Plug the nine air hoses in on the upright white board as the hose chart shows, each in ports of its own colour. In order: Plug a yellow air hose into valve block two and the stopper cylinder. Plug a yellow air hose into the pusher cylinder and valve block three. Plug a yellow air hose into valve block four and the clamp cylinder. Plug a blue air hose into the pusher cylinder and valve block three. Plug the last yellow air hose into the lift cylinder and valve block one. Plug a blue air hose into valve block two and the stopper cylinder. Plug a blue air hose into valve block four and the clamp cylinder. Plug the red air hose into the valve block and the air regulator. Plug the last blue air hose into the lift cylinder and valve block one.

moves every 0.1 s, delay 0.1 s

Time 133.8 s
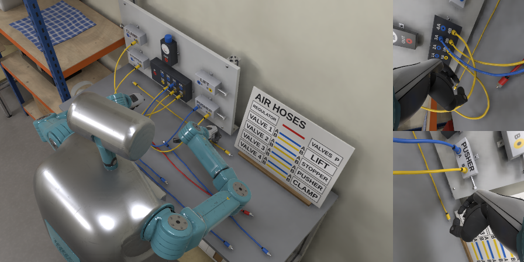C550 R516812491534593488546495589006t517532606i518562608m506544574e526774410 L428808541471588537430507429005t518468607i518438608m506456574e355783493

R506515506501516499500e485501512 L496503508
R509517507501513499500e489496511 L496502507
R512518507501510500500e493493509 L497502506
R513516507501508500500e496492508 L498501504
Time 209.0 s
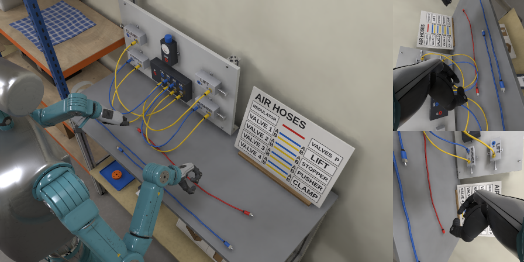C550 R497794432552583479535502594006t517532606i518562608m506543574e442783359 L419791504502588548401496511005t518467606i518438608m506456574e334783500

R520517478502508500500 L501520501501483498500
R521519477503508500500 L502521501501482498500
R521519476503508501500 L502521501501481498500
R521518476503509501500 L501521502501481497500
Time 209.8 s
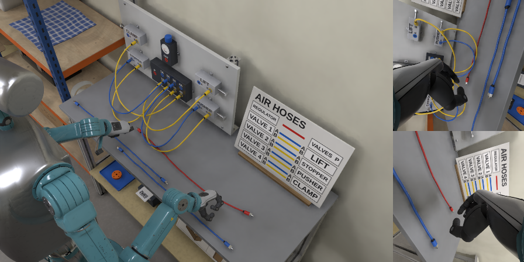C550 R515810412544586473558496582006t517532606i518562608m506543574e437782350 L419809505482588544410503457005t518467606i518438608m506456574e337789484

R518519477502508501500e495502501 L500521500501483498500
R514520478502507500500 L499522497501485498500
R509521480502506500500 L498522493500487498500
R504519483502505500500 L498520490500490498500
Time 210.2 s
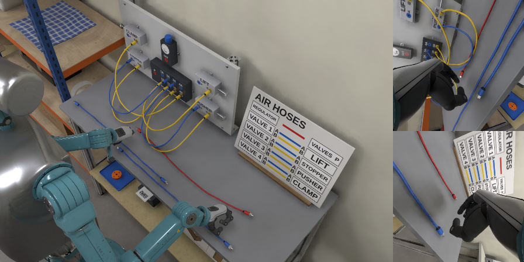C550 R522818402540587471567494574006t517532606i518562608m506543574e435783350 L419818504474588540423506437005t518467606i518438608m506456574e340790476

R500517486501503500500 L498517490500493499500
R499513490500502500500 L498513492500495500500
R499508494 L498508495
R499504498500501500500 L499504497500499500500
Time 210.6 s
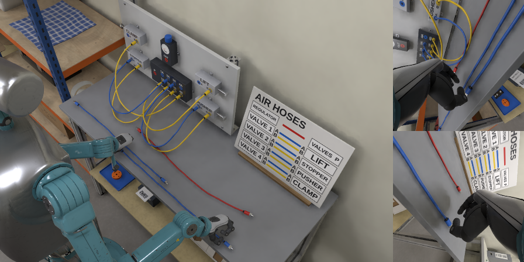C550 R522825397538588471570493571006t517532606i518562608m506543574e432783349 L418825500471588537430507429005t518467606i518438608m506456574e342790471

hold
R500500500
hold
hold
R500503500 L501503500
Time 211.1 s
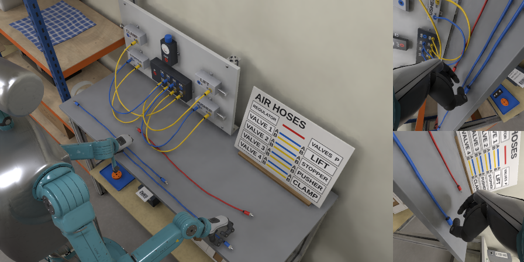C550 R522826397538588471570493571006t517532606i518562608m506543574e431783349 L417825500471588537430507429005t518467606i518438608m506456574e341790470

R500507500 L501507501
R500511500 L501511501
R500514500501499500500 L501514501
R500515500 L501515501501500500500
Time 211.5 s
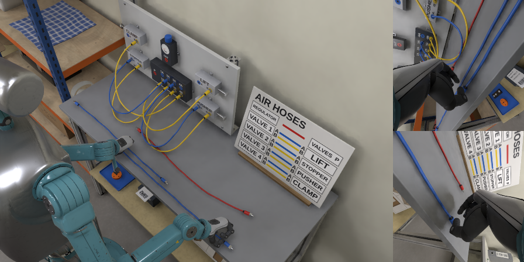C550 R522829397538588471570493571006t517532606i518562608m506543574e431784350 L418829500471588537430507429005t518467606i518438608m506456574e342790470

R500513500 L501514501e499500504
R500509500 L500510500
R500506500 L500506500
R501503500 L500503500
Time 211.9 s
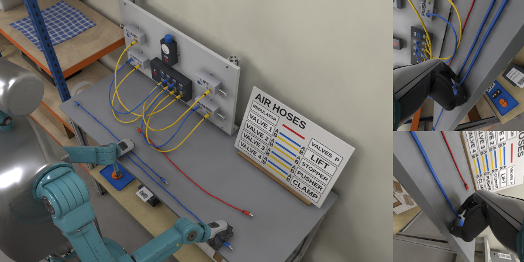C550 R522834397538588472570493571006t517532606i518562608m506543574e430784351 L418834500471588538430507429005t517467606i518438608m506456574e342790471

Lt501501501
Rt501500501 Li500501500
hold
hold
Rt501504501i501495500 Lt501496501i501505500
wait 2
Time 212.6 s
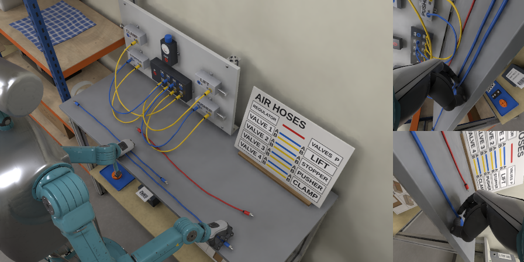C550 R522834397538588472570493571003t517534606i518559608m506543574e430784351 L418834500471588538430508429003t517466606i518439608m506456574e342790471

Rt501503500i500495500 Li500505500
Li500505500
Rt501499499i500498499 Lt500499500i500505500
Rt501504497i501495497m500500498 Lt501498500i501506500
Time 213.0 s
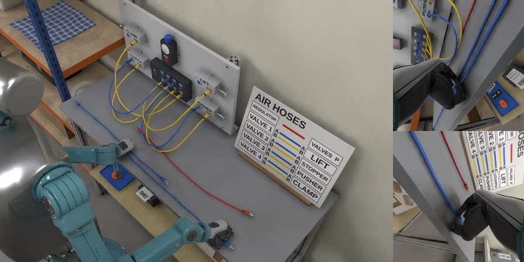C550 R523834397538588472570492571000t517536606i519556608m506543574e430784351 L418834500471588538430508429000t517463606i518443608m506456574e342790471

Rt502508496i502491495m500500497 Lt500497500i501506499
Rt502509496m500500497 Lt501500500i500501499
Rt501509496m500500497 Lt501497498i501505497m500500499
Rm500500497 Lt501493496i502509495m500500497
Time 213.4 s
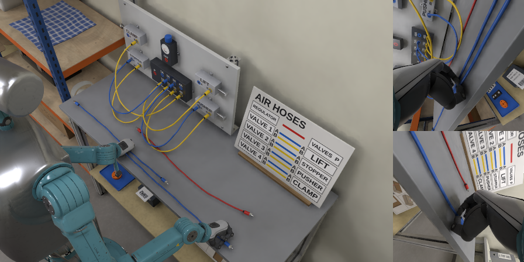C550 R523834397538588472570492571000t518537605i520554607m506543571e430784351 L419834501471588538430508429000t517463607i518444609m506456574e342790471

Ri501491495m500500497 Lt501490495i502512494
R499501500m500500497 Lt501491495m500500497
R499499500m500500497 L499501498m500500497
R500496499 L499498497m500500497
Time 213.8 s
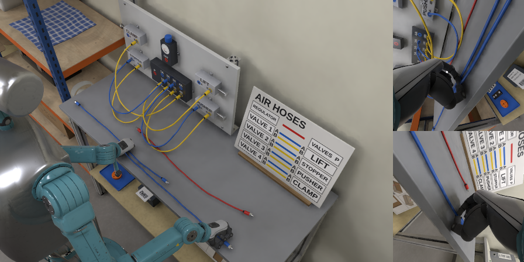C550 R522834397538588472570493571000t518537605i519554607m507544568e430784351 L418833501471588538430509429000t519461606i522446608m506456571e342790471

R501491499t501506497i501494497m500500497 L499494497499501501500m500500497
R500486500t501503499i501496499m500500497 L500489499t500491495m500500497
R500484500 L500485501t500492495i498508495m500500497
R500486500i501496498m500501498 L500485501t499495497i497505497m500500497
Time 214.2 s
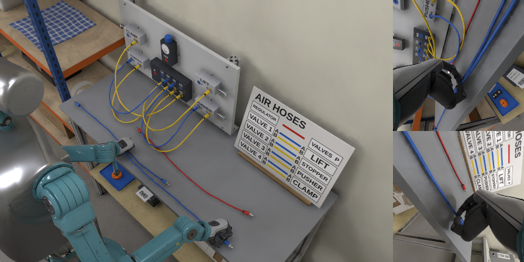C550 R522830397538588472570493571000t518537606i519554608m507544564e431784350 L418830500471588538430507429000t519462606i523447608m506456567e341791471

R500489500t500505498 L500489500t499496498m500500497
R500493500 L500493500
Lm500499498
Li501505497
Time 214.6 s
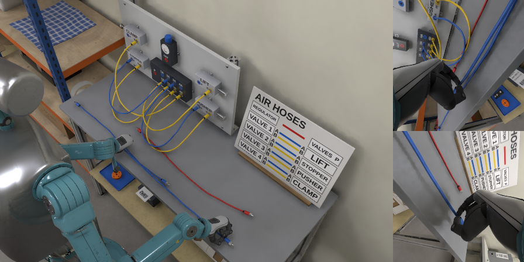C550 R522826397538588472570493571000t518537606i519554608m507545563e431783348 L418826500471588538430507429000t517463606i519446608m506456564e342790471

hold
hold
hold
R502495501500499500500 L501495501500501500500
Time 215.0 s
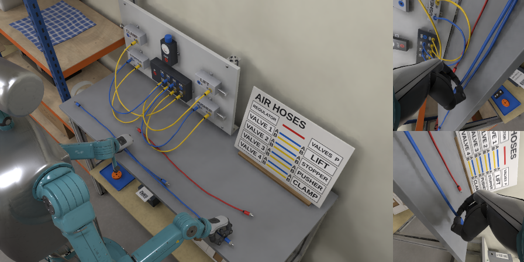C550 R522826397538588472570493571000t518537606i519554608m507545563e431783348 L418826500471588538430507429000t517463606i519446608m506455563e342790471

R503488503501497500500 L503488503501504500500
R502479506501493501500i500495498 L504479506502507501500
R500472510501490501500 L505472508502509501500
R496465516502487501500i501495497 L505465511503512501500
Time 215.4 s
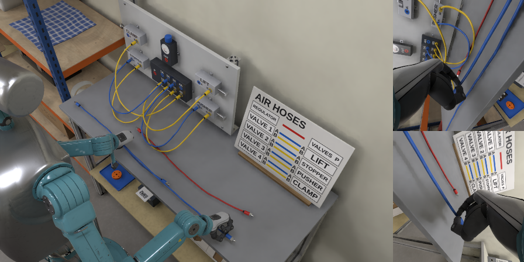C550 R523819399539589475565492576000t517536606i519554608m507545563e434781346 L420819502473587541425508435000t517463606i519446608m506455563e342790473

R492462522503485501500 L504462513503514502500
R486463526503484501500t501506497i501494496 L502463515503515502500e498495526
R482466528503484501500t501507496i501493496 L501464515503516502500t501494497i501506496e497493528
R479469529503483501500t501508496i501492495 L501466516504516502500t501493497i501507496
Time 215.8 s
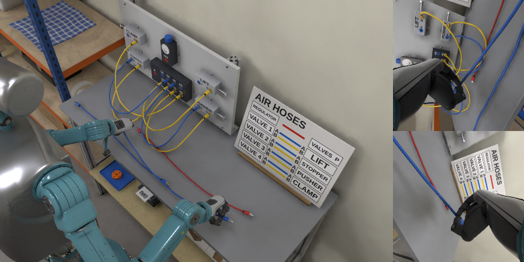C550 R519804409543590487547490588000t518537606i519554608m507545562e441775340 L421803508481585550413509452000t517463606i519446608m506455563e342789481

R479470530503483501500t501509496i502491495 L501467516504516502500t501494497
R479472530504483501500t501510495i502490494 L500468516504517502500t501493497
R479474530504483501500 L500468516503517502500t501492496i502508495
R479475530503482501500t501510495 L500468517503516502500t501491495i502509494
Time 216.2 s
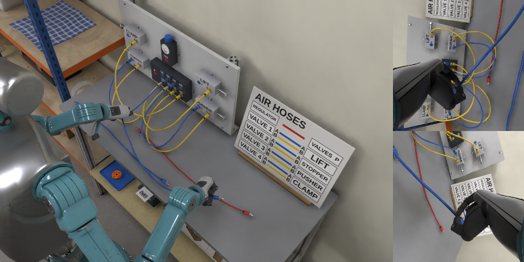C550 R510791422543590502524486596000t518537606i520554608m507545562e448769338 L422789515492581558403508476000t517463606i519446608m506455563e340785493

R479475530503482501500 L501467517504516501500t501490495i502510494
R479476530503483501500e518493511 L501468516504516501500
R479476530503483501500e518495514 L500468516503516502500t501490495
R479476530504482501500t500507496i499493496 L500468517503517502500
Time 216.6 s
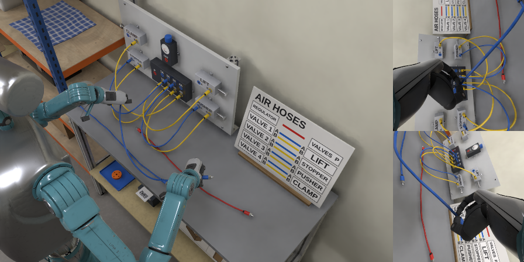C550 R501781435540590517499482598000t518537606i521553608m507545562e456765341 L423775522505578563400506500000t518462606i520447608m506455563e339779504

R479476530504482501500t500506497i499494497 L500468517503517502500
R479476530503483501500t500507496i500493496 L500468516504516502500
R479476530503483501500t501506497 L500468516504516502500
R479476530503483501500i501495497 L500468517503516501500
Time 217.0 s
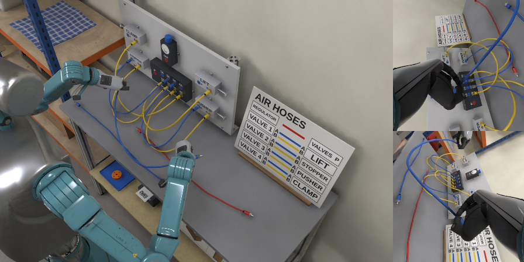C550 R491771448533589530474478594000t518537606i519554608m507545562e465762349 L423761529518574565403502524000t518462606i520447608m506455563e338771515

R479476530503483501500t501505498 L500468517503517501500
R479477530503483501500e513500536 L500468516503517502500
R480477529504483501500 L500469516503516502500
R482479526503485501500 L500472514503514502500
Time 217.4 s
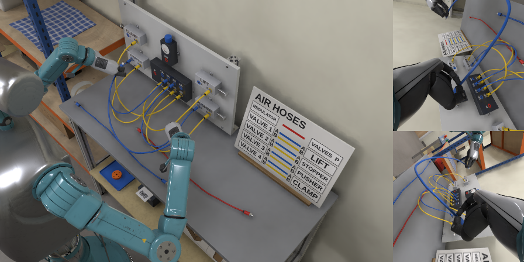C550 R482761462523588541452474584000t518537606i519554608m507545562e472761362 L424747536532572562412498547000t518462606i520447608m506455563e338761524

R484482522502487501500 L501477512503512501500
R489487516502491500500 L500483509502508501500
R493492510502494500500 L500489505501505500500t501491496i501509495
R497496504 L500494502500503500500t501492496i501508495
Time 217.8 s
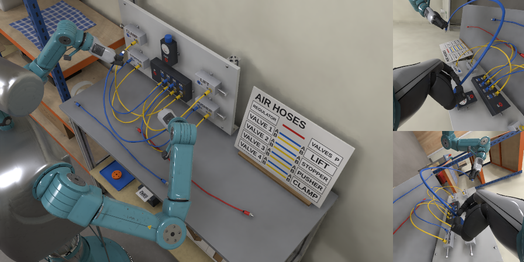C550 R476754470516587547439471574000t518537606i519554608m507545562e475759375 L424738541540570559420495560000t518462606i520447608m506455563e339753529

R499499501 Lt500496498i499505497
hold
hold
hold
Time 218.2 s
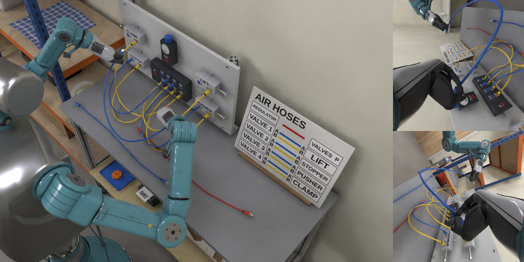C550 R475753471515587548438471573000t518537606i519554608m507545562e475759376 L424738541541570558422495562000t517463606i519446608m506455563e339752530

Lt501495498
hold
R500503500 L500504500
R500510500e503506498 L501511500e493503506
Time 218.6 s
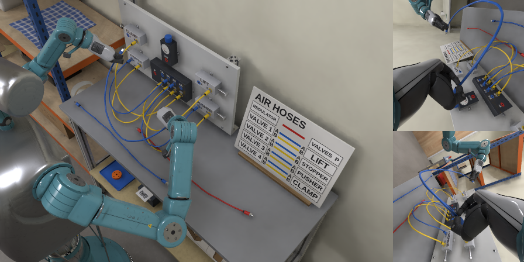C550 R475753471515587548438471573000t518537606i519554608m507545562e475759376 L424738541541570558421495562000t517463606i519446608m506455563e339752530

R500519501499500501500e506512496 L501519501e490508510
R501526501e506517495 L501525501e490514510
R502526501e505519495 L500527501e491516507
R500524500e504520496 L499525500e493517507
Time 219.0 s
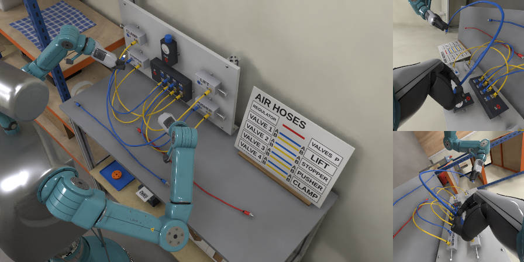C550 R475762471514587547438471573000t518537606i519554608m507545562e477764375 L424747541541570558421495562000t517463606i519446608m506455563e335755532

R499521499e505519497 L500521500e496517507
R500521500e505519497 L500521500e498516507
R500522500e505518497 L500522499e497516507
R500518499e506517497 L499518500e497514508
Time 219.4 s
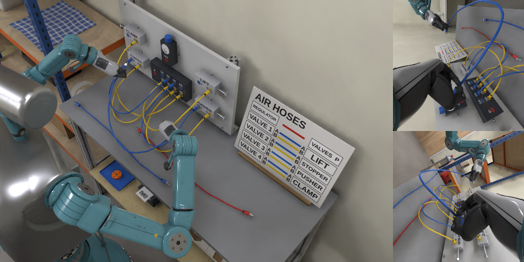C550 R475772471514587547438471573000t518537606i519554608m507545562e479772373 L424757541541570558421495562000t517463606i519446608m506455563e333763535

R499510499e507512499 L499510499e499509508
Re505504499 Le499502505
hold
hold
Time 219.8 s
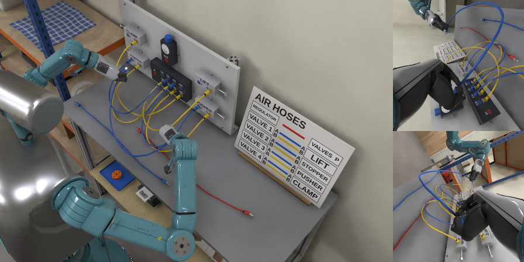C550 R475775471514587547438471573000t518537606i519554608m507545562e481777372 L424760541541570558421495562000t517463606i519446608m506455563e332767538

L500501500
hold
hold
hold
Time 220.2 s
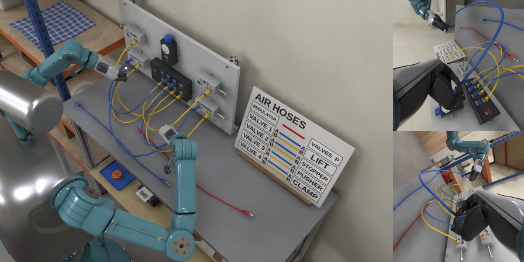C550 R475776471514587547438471573000t518537606i519554608m507545562e481777372 L424760541541570558421495562000t517463606i519446608m506455563e332767538

Le505505498
Le513516493
L500500500e521523488
Le525524486
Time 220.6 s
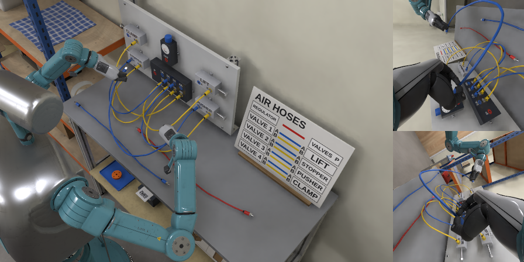C550 R475776471514587547438471573000t518537606i519554608m507545562e481777372 L424760541541570558422495562000t517463606i519446608m506455563e334769537

Lt501494497i501506496e526523484
Li501506497e528521482
R500500500501500499500 Le523516485
Lt501493497i501507496
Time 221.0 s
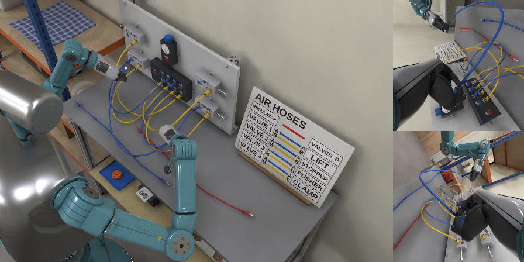C550 R475776471514587547438471573000t518537606i519554608m507545562e481777372 L424760541541570558422495562000t517463606i519446609m506455563e345779530

Lt501494497i501506496
Li501505497
hold
Lt501495498
R500500500
